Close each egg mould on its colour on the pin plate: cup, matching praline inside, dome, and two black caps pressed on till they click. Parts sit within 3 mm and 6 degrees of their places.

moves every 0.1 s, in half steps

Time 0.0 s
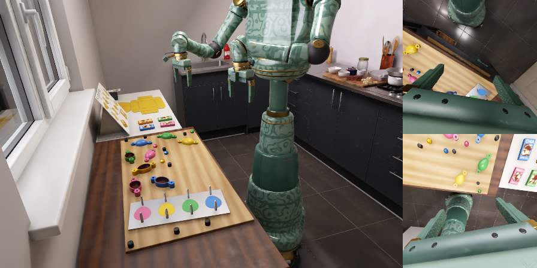C523 R471587623499600500441500581110e516554677 L538590548500600499559500419110e607541526

hold
B500500498
B500501494
B500502489
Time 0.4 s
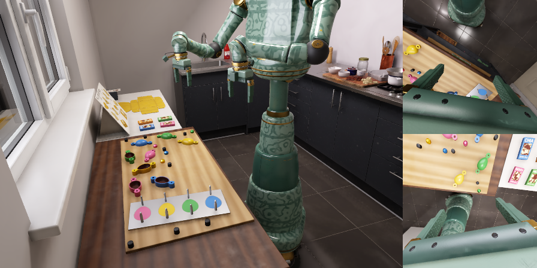C523 R471587625499600500442500582110e516554678 L537590549500600499558500418110e606541526

B500503483
B500504477
B500505472
B500506467
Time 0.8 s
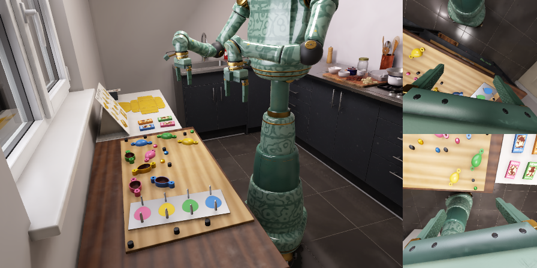C523 R472587633499600500449500586110e520554682 L532590552500600499551500414110e600541524

B500507462
B500508457
B500508452
B500509447
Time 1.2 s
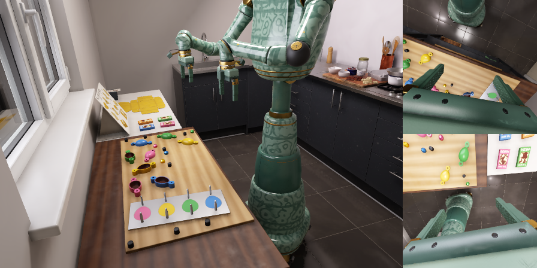C523 R475587648499600500461500592110e530554689 L524590560500600499539500408110e588541523

B500510443
B500511439
B500511435
B500512432
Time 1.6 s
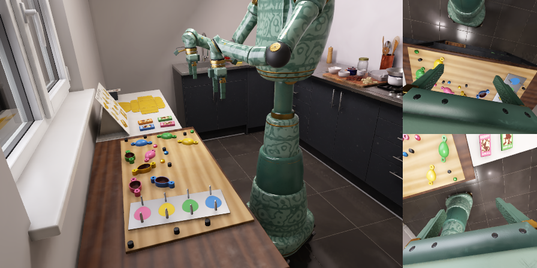C523 R482587665499600500477500597110e544554698 L516590570500600499523500403110e570541523

B500513428
B500513426
B500513424
B500514422
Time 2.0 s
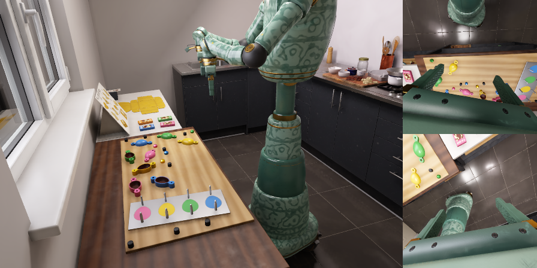C523 R498587689499600500503500600110e564554704 L506590588499600499497499400110e549541528

B500514420
B501514418
B501515416
R500500500 L500500500 B500515417
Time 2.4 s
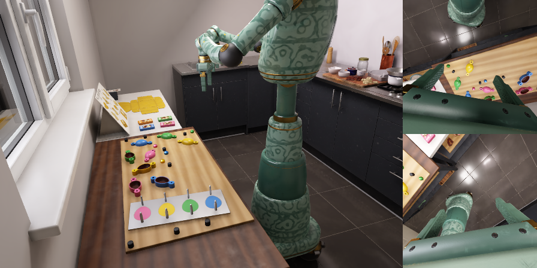C523 R520587708499600500528500596110e587554705 L501590608499600500472499404110e528541539

B500514417
B501514417
B501515417
B500515417
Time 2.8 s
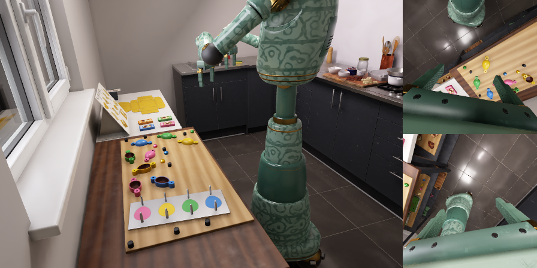C523 R545587721500600500552500585110e609554701 L502590629499600500448499415110e510541555

B500514419
B500514422
B500513424
B500513426
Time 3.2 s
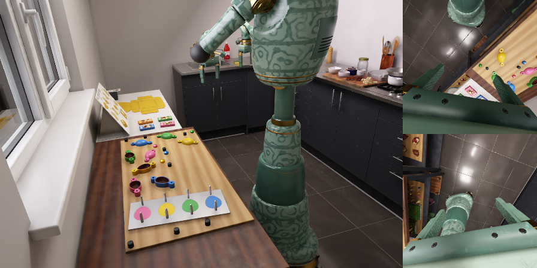C523 R572587726500600500571500570110e629554691 L508590647499600500429499430110e497541574

B501513428
B501512431
B500511434
B500511438
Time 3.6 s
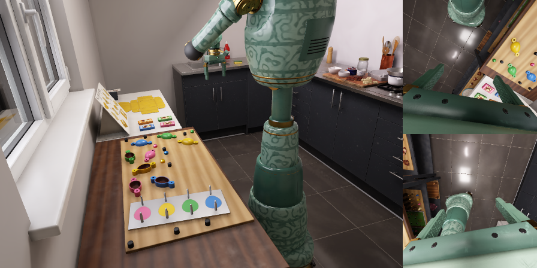C523 R595587725500600500584500554110e644554679 L516590662499600500416499446110e490541593

B500510443
B500509447
B500508452
B500508456
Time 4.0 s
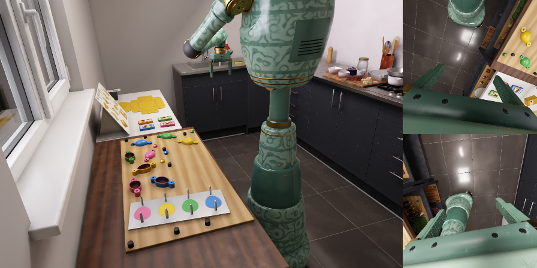C523 R612587722500600501592500539110e654554667 L524590672499600500408499461110e488541609

B500507461
B500506466
B500505471
B499504476
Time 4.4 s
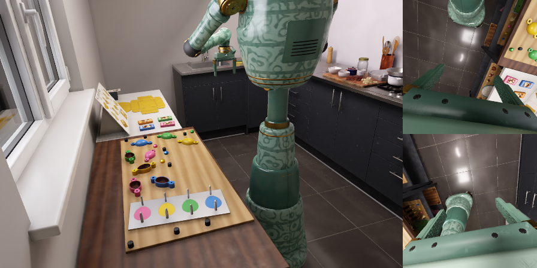C523 R623587718500600501595500530110e659554659 L530590678499600500405499470110e487541619

B499503482
B500502488
B500501493
hold
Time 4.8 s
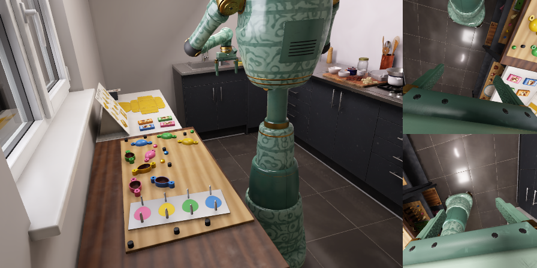C523 R626587716500600501596500527110e661554656 L532590679499600500404500473110e488541623

hold
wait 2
L498500499
L492500502
L482502503499502497500e496506491
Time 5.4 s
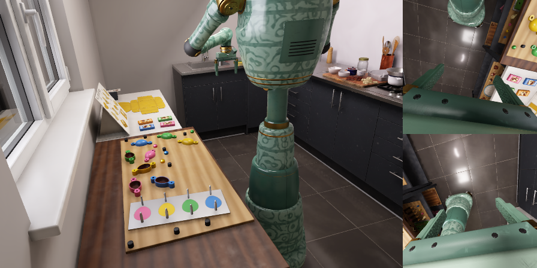C523 R626587716500600501596500527110e661554656 L532590679499600500404500473110e487541622

L470502502498504496500e496510483
L460504503496506495500e494510480
L448508503495506492500e492510476
L436512497495508492500e489514469
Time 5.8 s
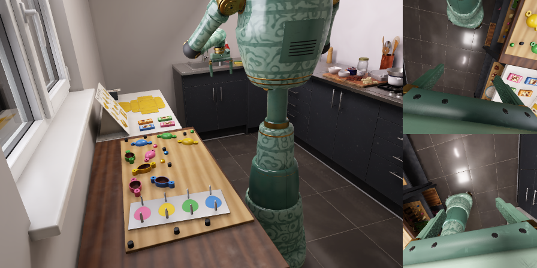C523 R626587716500600501596500527110e661554656 L523591680504600498403503477110e486543618

L422512493496508491500e486514463
L410514485496508491500e486514458
L397518475496510491500e485512453
L388522464498512489500e483512449
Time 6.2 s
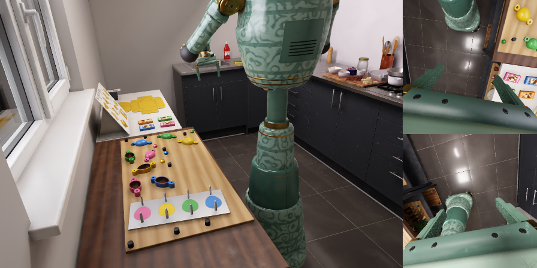C523 R626587716500600501596500527110e661554656 L503594676512599494402510484110e483546609

L377522450500512488500e483512444
L368522435500512488500e482508439
L363522420502514489500e480504438
L361518405504516490500e481500436
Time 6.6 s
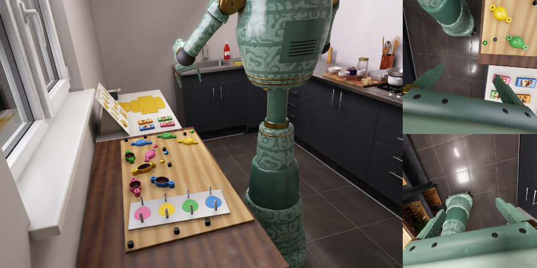C523 R626587716500600501596500527110e661554656 L475599662521598493402520494110e479548595

L362512389505516492500e481496433
L370506377507514493500e482492432
L376502364509512494500e484490428
L387498350508506495500e484484421
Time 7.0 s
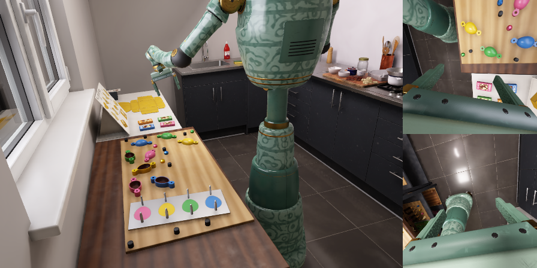C523 R626587716500600501596500527110e661554656 L445601635527596496404528506110e475546580

L403498339501488498500e481474410
L421496345495470504500e484462407
L430486361492464509500e485454412
L432472376491468513500e484448421
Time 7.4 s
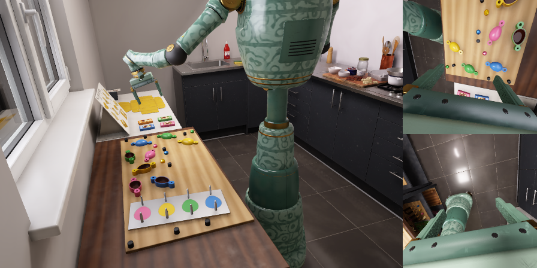C523 R626587716500600501596500527110e661554656 L429600605527596500404527493110e472539560

L433462393493472515500e484444433
L436454410495476516500e485444445
L441452425495480516500e486446458
L445450441498482515500e485448467
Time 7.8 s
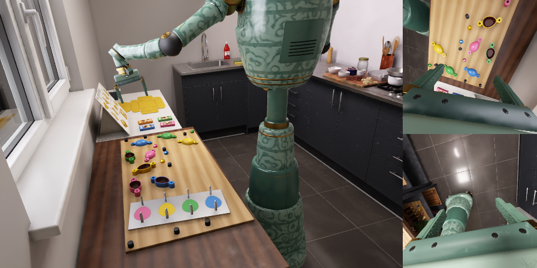C523 R626587716500600501596500527110e661554656 L413590580515599500406515470110e469526547

L448450455498486515500e487450475
L455454467498490515500e487456483
L463460476499492513500e487460487
L470466483498494511500e492468490
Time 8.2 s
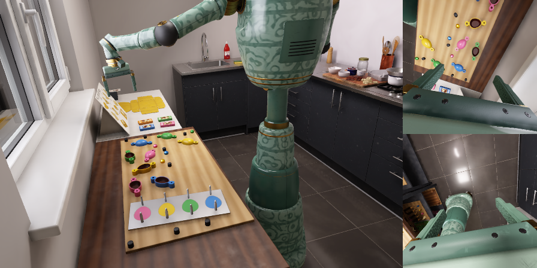C523 R626587716500600501596500527110e661554656 L403580573505600501408505462110e466516543

L476472489499496509500e490476496
L480478494e496482500
L489486495500500504500e496490500
L497494498
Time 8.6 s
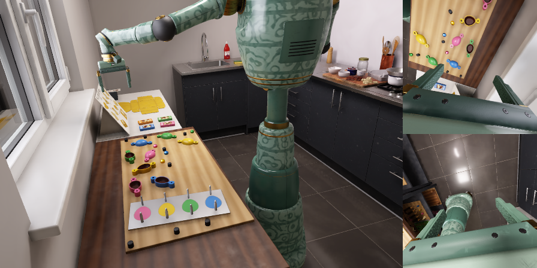C523 R626587716500600501596500527110e661554656 L398575571500600500408500460110e465512542

L500498500
hold
hold
R500502500 L500502500
R500508500e484518495 L500508500e499512502
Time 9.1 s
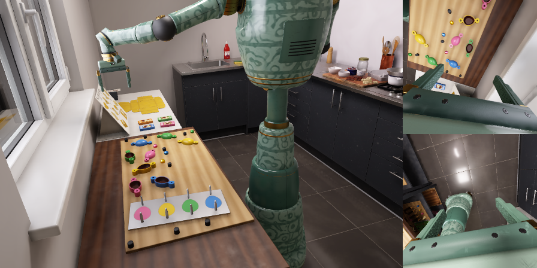C523 R626587716500600501596500527110e661554655 L398575571500600500408500460110e465512542

R501518498e473534490 L500518500e501526503
R501528498e472542492 L501528498e501536503
R502536501e472546492 L501536498e501542503
R502544501e467550488 L500544500e501548503
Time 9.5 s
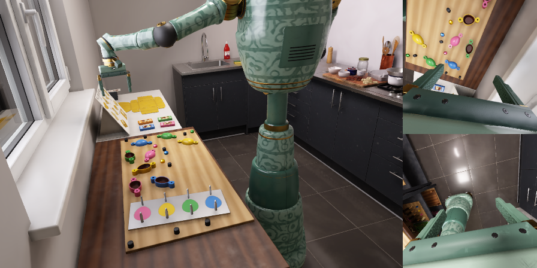C523 R626592716500600501596500527110e654563653 L398580571500600500408500460110e465519543

R500548500e464552486 L500548500e500548504
R500546500e469548490 L501546498e501546503
R500540500e478544493 L500540500e501542503
R501540498e482542495 L502538501e501542503
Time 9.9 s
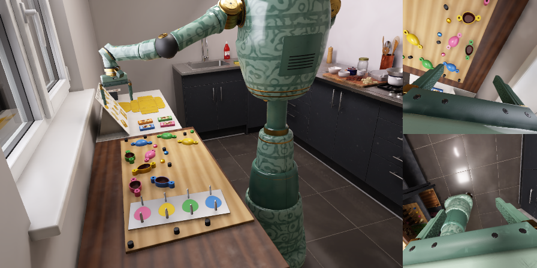C523 R626602716500600501596500527110e648574651 L398591571500600500408500460110e465530543

R501538498e485542498 L502536501e499540502
R500538500e485542498 L500536500e499540502
R502536501e487542499 L500536500e499540502
R500538500e482542498 L500540500e501542503
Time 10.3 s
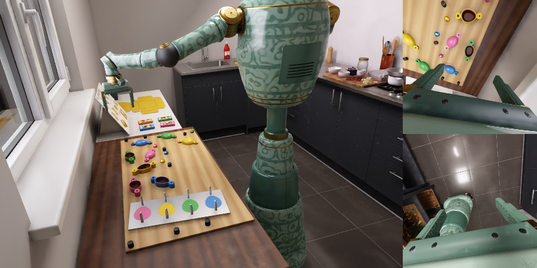C523 R626612716500600501596500527110e644583650 L398600571500600500408500460110e465539543

R500538500e485542498 L500538500e501542503
R500540500e482542498 L501540498e501542503
R502540501e485542498 L503538499e501542503
R501540498e483542496 L503540499e501542503
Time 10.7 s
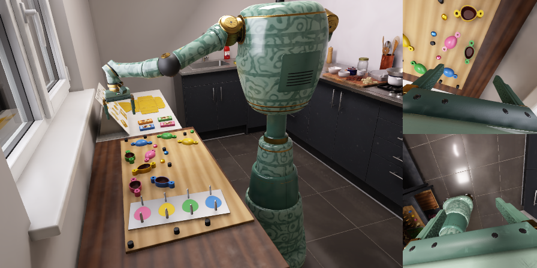C523 R626621716500600501596500527110e641593649 L398610571500600500408500460110e466549544

R501536498e487540499 L500536500e499540502
R500538500e494540501 L501538498e499540502
R499538502e505540503 L501538498e501540503
R500538500e516540505 L500538500e500540504
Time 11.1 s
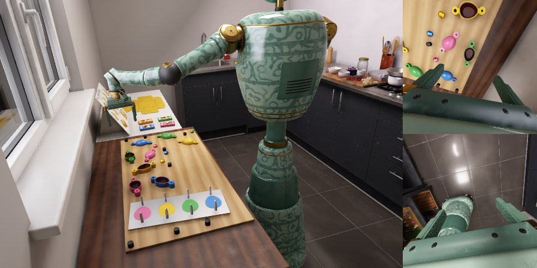C523 R626630716500600501596500527110e639602649 L398618571500600500408500460110e466558544

R501536498e522540507 L500536500e500540504
R503538499e520540506 L500536500e501540503
R500540500e516540505 L500538500e501540503
R500538500e516540505 L500538500e501540503
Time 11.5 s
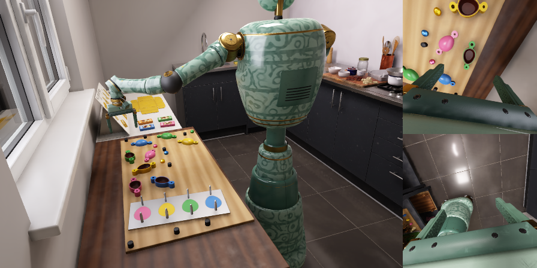C523 R626639716500600501596500527110e643611650 L398627571500600500408500460110e466567545

R500536500e517540506 L500536500e501540503
R502530501e526538512 L502530501e501540503
R500522500e529530514 L503522499e500534500
R501512498e519518507 L501512498e500518500
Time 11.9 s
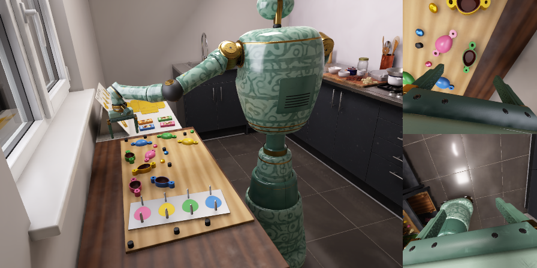C523 R626646716500600501596500527110e649619652 L398634571500600500408500460110e466575545

Le499506502
hold
hold
R500502500
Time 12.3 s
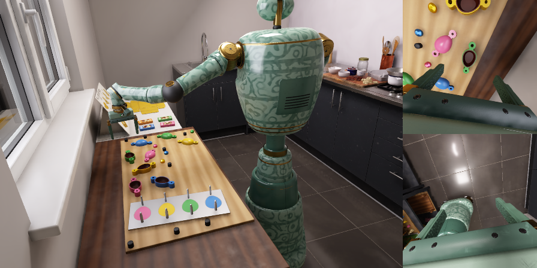C523 R626646716500600501596500527110e649619652 L398634571500600500408500460110e466576545

hold
L500504500500500500487
L500518500
L502542501500500500460
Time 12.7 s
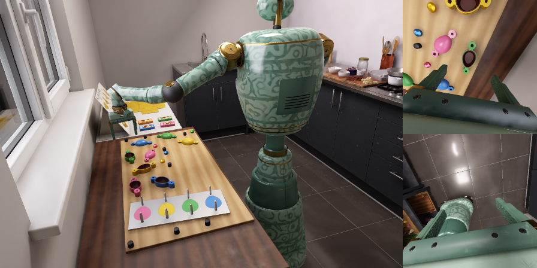C523 R626646716500600501596500527110e649619652 L398635571500600500408500460097e466577545

L503574499
L501586498
L500564500500498500500
L502534501
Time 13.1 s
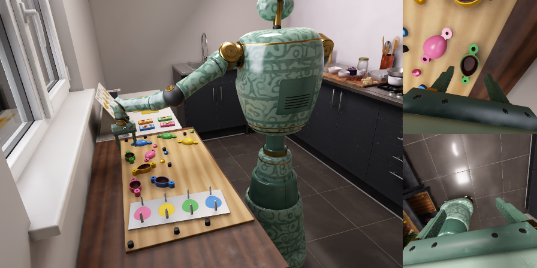C523 R626646716500600501596500527110e649619652 L398652571500600500409500459068e466582550

L502512501
hold
hold
L502514497500502500500
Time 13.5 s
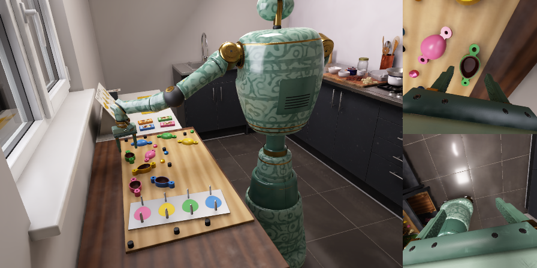C523 R626646716500600501596500527110e649619652 L398653571500600500409500459068e466583550

L503528495
L503536495500502500500
L504540498
L503534499
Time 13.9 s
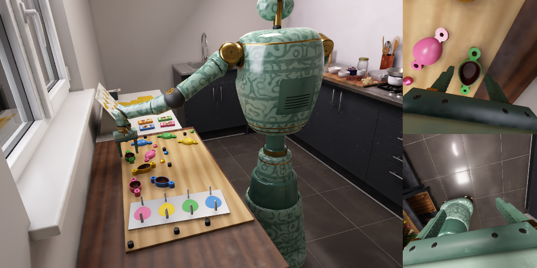C523 R626646716500600501596500527110e649619652 L399661570500600500408500461068e467586553

L500524500
L500514500
L501508498
hold
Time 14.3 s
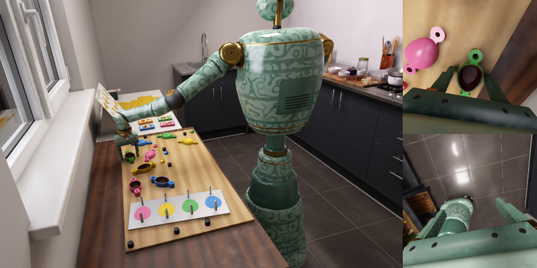C523 R626646716500600501596500527110e649619652 L399665570500600500408500461068e466588555

hold
L500498500502500501480
hold
L500500500500500500500
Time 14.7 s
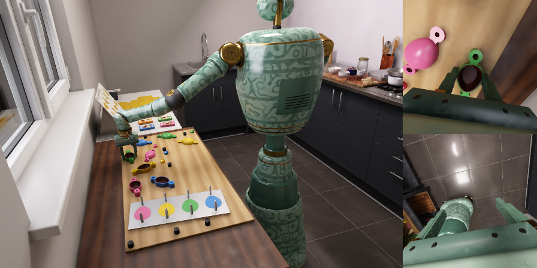C523 R626646716500600501596500527110e649619652 L399665570500600500408500461051e467588555

hold
hold
hold
L500480500
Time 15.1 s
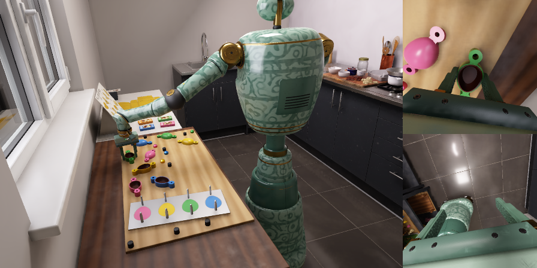C523 R626646716500600501596500527110e649619652 L399665570500600500408500461052e467588555

L504458498
L515430481
L529414462500502500500
L553436432499506497500
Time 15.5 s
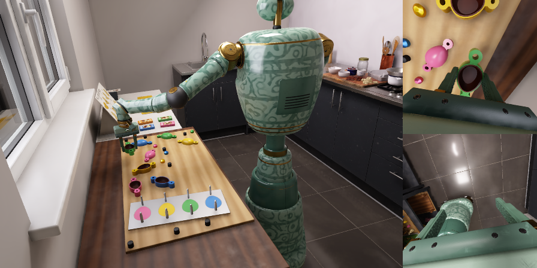C523 R626646716500600501596500527110e649619652 L404649565499600500407499462052e470582543

L573470404499506497500e576504413
L581490391501506498500e595530425
L585496386500508500500e604544445
L586500384498508499500e602536456
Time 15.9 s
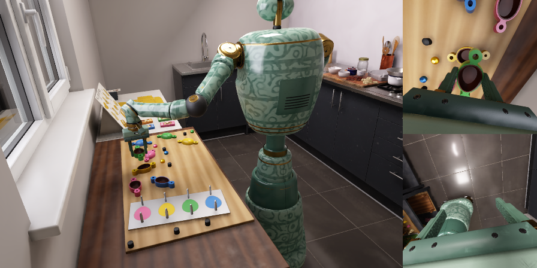C523 R626646716500600501596500527110e649619652 L419647544499600500406500467052e490587527

L586502387498506499500e596532469
L586502387499506497500e593522474
L586502387501508498500e588512478
L586502387500508500500e580518489
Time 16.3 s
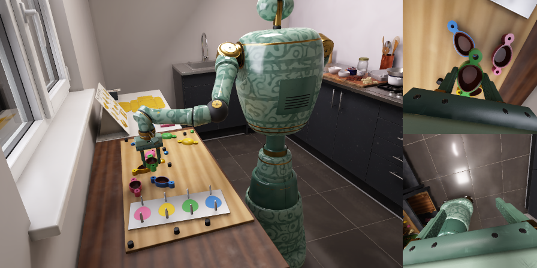C523 R626646716500600501596500527110e649619652 L441647516500600501404500473052e511592521

L588500388498506499500e574512492
L587500389498506499500e564498489
L585500388498508499500e555490488
L584500387500508500500e545486488
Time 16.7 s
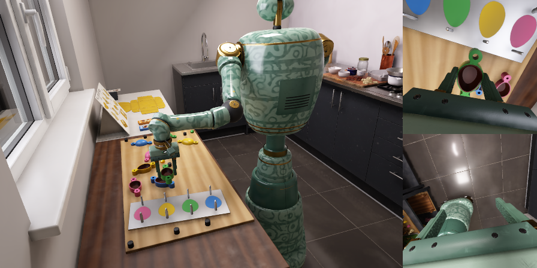C523 R626646716500600501596500527110e649619652 L460647491500600500402500478052e526592519

L583502389500506500500e535484489
L581506395498506499500e524486492
L576512404498506499500
L550512432497504501500
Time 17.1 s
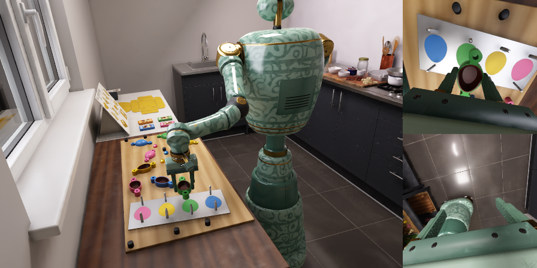C523 R626646716500600501596500527110e649619652 L477649469500600501402500482052e531589517

L526510462497504501500
L510506485498502499500
hold
hold
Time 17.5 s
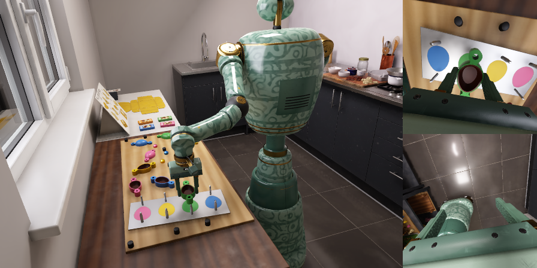C523 R626646716500600501596500527110e649619652 L479651466500600500401500484052e531588516

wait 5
L499498502
hold
hold
hold
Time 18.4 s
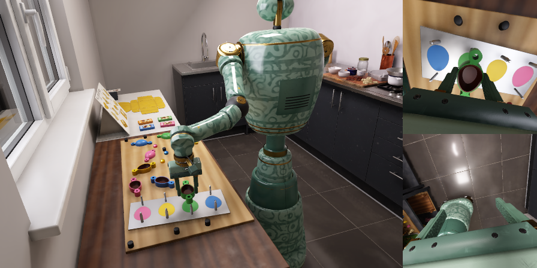C523 R626646716500600501596500527110e649619652 L479650466500600500401500484052e531588516

L504504500
L509508501
L506510502
L502510501
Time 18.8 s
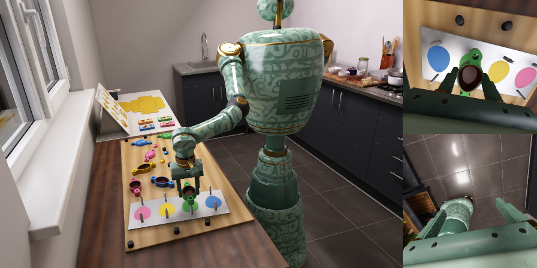C523 R626646716500600501596500527110e649619652 L480652467500600500401500484052e531589517

L500510500
L500510500
L500514500
L500518500
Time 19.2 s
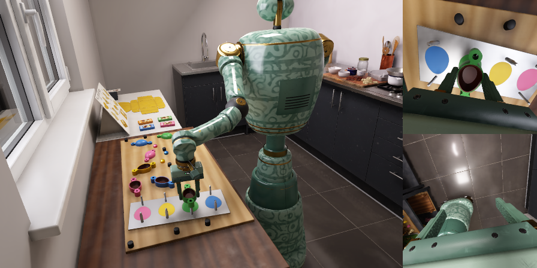C523 R626646716500600501596500527110e649619652 L480655467500600500401500484052e531590517

L500522500
L500526500
L503528499
L501526498
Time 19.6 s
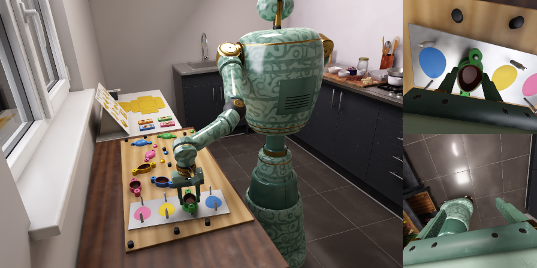C523 R626646716500600501596500527110e649619652 L480661467500600500401500484052e529591518

L501520498
L501512498
L500506500
hold
hold
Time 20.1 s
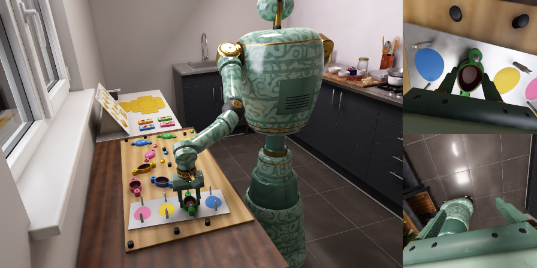C523 R626646716500600501596500527110e649619652 L480664467500600500401500484052e527592519

hold
L501500498500500500510
hold
hold
hold
